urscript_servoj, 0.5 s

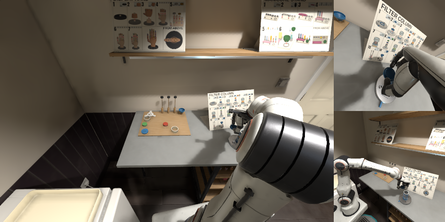R joints 49 4 109 13 38 -46, 493 -395 1032, 2 -2 -100, 88 -48 3, 29, tips 24 32 155, 23 100 157, 9 64 89, -15 60 80, -31 59 72. Torso joints 469. Base. Camera 27 141 1553, 81 -14 -57, -17 -99 0
servoj([0.8558, 0.0664, 1.8945, 0.2319, 0.6683, -0.8047])
rq_move(201)
set_thumb([0.024, 0.032, 0.155])
set_index([0.023, 0.100, 0.157])
set_middle([0.009, 0.064, 0.089])
set_ring([-0.015, 0.060, 0.080])
set_little([-0.031, 0.059, 0.072])
set_torso([0.469])
set_base([0.000, 0.000, 0.0000])

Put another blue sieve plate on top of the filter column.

servoj([1.0061, 0.1507, 1.8005, 0.3486, 0.7897, -1.1315])
rq_move(230)
set_thumb([0.024, 0.043, 0.152])
set_index([0.025, 0.089, 0.153])
set_ring([-0.015, 0.061, 0.080])
set_little([-0.030, 0.059, 0.072])
